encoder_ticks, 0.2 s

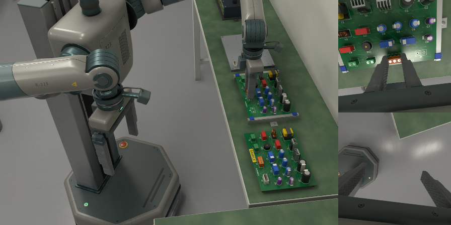R joints 7 123 10 116 128 -90 27, 386 -463 266, 0 0 -100, 0 -100 0, 128. L joints 104 27 -102 101 -79 82 -81, 594 97 52, 0 0 -100, 45 -89 0, 29. Torso joints 598. Base. Camera 805 -1031 1039, -32 65 -69, 93 37 -7
2130,3452,2167,3372,3501,1023,2360,128,3232,2356,884,3198,1150,2980,1123,29,598,0,0,2048

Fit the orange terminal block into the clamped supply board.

2130,3452,2167,3372,3501,1023,2360,128,3227,2356,882,3199,1145,2977,1124,0,598,0,0,2048
